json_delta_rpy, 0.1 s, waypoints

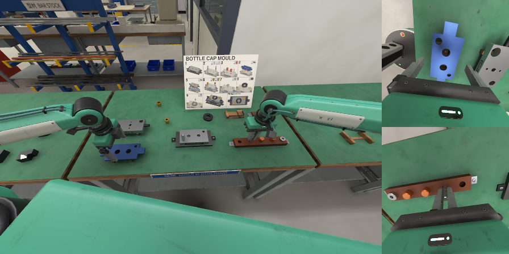R 526 -210 55, 1 -1 -100, -23 97 -2, 11. L 361 375 69, 0 0 -100, 98 22 0, 107. Camera 130 14 549, 63 11 -77, 17 -98 0

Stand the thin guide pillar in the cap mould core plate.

{"right": {"position": {"x": 0.1, "y": 5.3, "z": 23.3}, "rotation": {"roll": 0.1, "pitch": -0.1, "yaw": 0.0}, "grip": 0.00}, "left": {"position": {"x": -0.1, "y": 0.2, "z": 0.0}, "rotation": {"roll": 0.0, "pitch": 0.4, "yaw": 0.4}}}
